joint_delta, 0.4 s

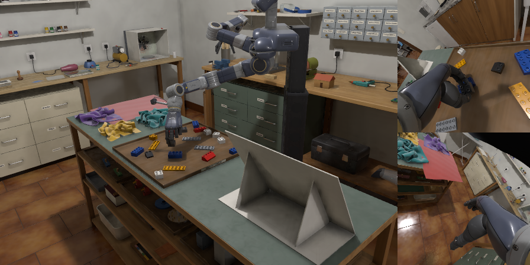R joints 16 112 76 101 -79 -116 -110, 303 -500 310, 0 0 -100, 100 0 0, 96, tips 15 -12 123, 21 106 124, 4 106 125, -13 107 122, -28 104 102. L joints -17 70 83 75 -92 -62 42, 506 484 71, 0 0 -100, 5 -100 0, 26, tips 15 -25 124, 24 -66 125, 6 -67 125, -10 -40 59, -21 -40 54. Torso joints 612. Base. Camera 171 1853 707, 14 -91 -39, -99 -13 -5

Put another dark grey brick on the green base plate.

R500499501500501501500500t500500500 L514492557689596541304485t503472491i498514496m500513495r500499497l500499497
